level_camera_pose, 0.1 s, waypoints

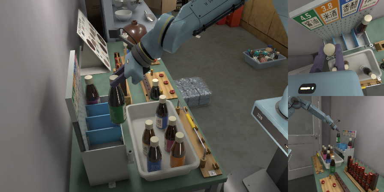R -89 354 554, -77 64 -4, -5 0 100, 27. Base. Camera 726, -1 61 79, 100 2 0
R478589389423564496495500600027 B500500500

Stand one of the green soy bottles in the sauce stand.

R475588383423564491488500599019
